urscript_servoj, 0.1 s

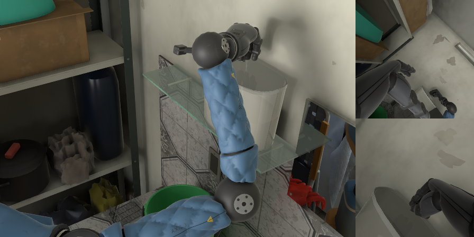R joints 109 61 -47 92 49 -92 29, 499 -490 1793, 55 -20 -81, 76 -28 59, 0, tips 16 43 122, 24 52 125, 6 51 124, -13 51 121. L joints 91 23 -10 128 70 -89 128, 297 77 1867, 2 -100 4, -100 -2 -6, 96, tips 17 13 122, 29 -106 124, 6 -107 125, -18 -107 121. Torso joints 710. Camera -448 -541 2237, 81 18 -56, 22 -98 0
servoj([1.9021, 1.0657, -0.8162, 1.5974, 0.8603, -1.6064, 0.5000]) # right
rq_move(255) # right
set_thumb([0.016, 0.043, 0.122]) # right
set_index([0.024, 0.052, 0.125]) # right
set_middle([0.006, 0.051, 0.124]) # right
set_ring([-0.013, 0.051, 0.121]) # right
servoj([1.5947, 0.4033, -0.1791, 2.2263, 1.2187, -1.5505, 2.2390]) # left
rq_move(0) # left
set_thumb([0.017, 0.013, 0.122]) # left
set_index([0.029, -0.106, 0.124]) # left
set_middle([0.006, -0.107, 0.125]) # left
set_ring([-0.018, -0.107, 0.121]) # left
set_torso([0.710])

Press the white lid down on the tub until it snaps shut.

set_thumb([0.017, 0.043, 0.122]) # right
set_index([0.024, 0.050, 0.124]) # right
set_middle([0.006, 0.052, 0.124]) # right
